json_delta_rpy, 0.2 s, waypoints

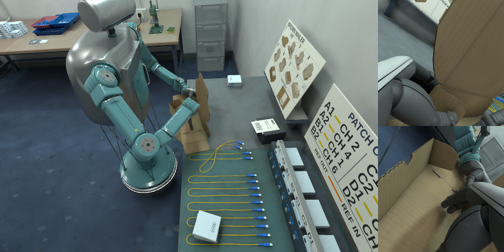R 391 -98 823, 7 1 -100, -12 99 0, 96, tips 16 -11 123, 21 106 124, 4 107 126. L 425 20 839, 5 -99 -16, -100 -5 0, 22, tips 16 -28 124, 21 -64 125, 4 -66 126. Base. Camera 456 -878 1621, -7 68 -73, 100 2 -7

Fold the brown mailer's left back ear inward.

{"right": {"position": {"x": 2.4, "y": 12.7, "z": 0.0}, "rotation": {"roll": 0.0, "pitch": 0.0, "yaw": -3.0}, "thumb": {"thumb_x": -0.4, "thumb_y": -0.8, "thumb_z": -0.3}, "index": {"index_x": 0.1, "index_y": -0.2, "index_z": 0.1}, "middle": {"middle_x": 0.2, "middle_y": -0.4, "middle_z": -0.2}}, "left": {"position": {"x": 8.8, "y": 12.2, "z": 0.0}, "rotation": {"roll": 0.0, "pitch": 0.0, "yaw": -3.0}, "grip": 0.21, "thumb": {"thumb_x": 0.1, "thumb_y": -0.9, "thumb_z": -0.2}, "index": {"index_x": -0.3, "index_y": 0.7, "index_z": 0.1}, "middle": {"middle_x": 0.0, "middle_y": -0.2, "middle_z": -0.1}}, "base": {"forward": -0.1, "left": 0.0, "turn_left": 0.0}}
